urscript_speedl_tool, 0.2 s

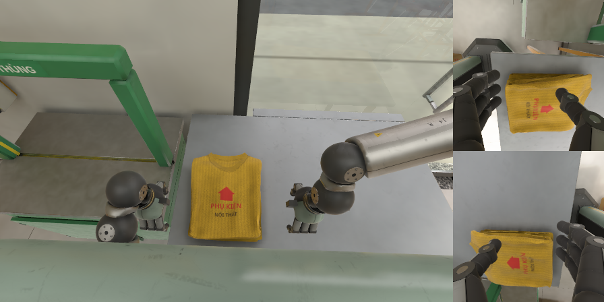R 212 625 175, 0 99 15, -1 15 -99, 85, tips 0 -52 145, 23 50 147, 0 50 147, -23 50 147. L -201 628 182, 1 99 12, 6 -12 99, 84, tips 0 52 145, 23 -51 147, 0 -50 147, -23 -50 147. Base. Head 2 58. Camera 848, 0 85 53, 100 0 0

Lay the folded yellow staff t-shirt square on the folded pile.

halt
